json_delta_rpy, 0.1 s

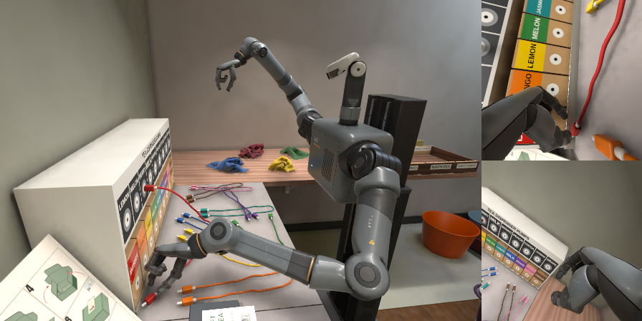R 463 -350 501, 14 7 -99, 99 2 14, 12, tips 17 26 124, 25 66 125, 6 44 75, -13 40 67. L 688 311 43, 53 46 -71, -78 59 -19, 10, tips 17 -27 123, 25 -64 125, 6 -44 74, -13 -41 67. Base. Camera 537 851 567, -12 -94 -33, -99 13 1

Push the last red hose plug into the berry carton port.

{"left": {"position": {"x": 3.4, "y": 3.0, "z": -3.0}, "grip": 0.04, "index": {"index_x": -0.2, "index_y": 3.1, "index_z": -0.9}}}
